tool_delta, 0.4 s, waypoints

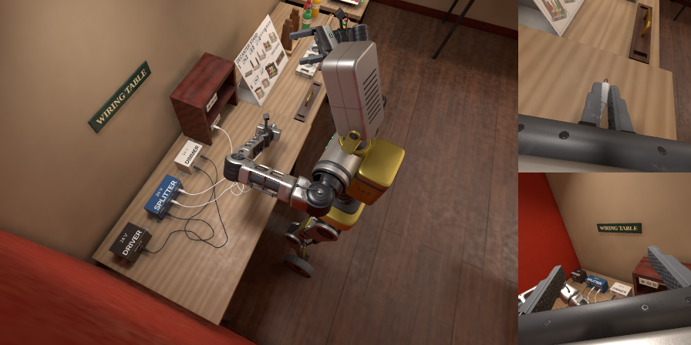R 133 641 803, -98 7 -21, -21 -2 98, 110. L 80 1155 871, 27 57 78, 94 0 -33, 10. Base. Camera 1239, 1 88 47, 100 -1 0

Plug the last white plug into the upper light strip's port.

R500500500 L535444436543500470490 B500500500
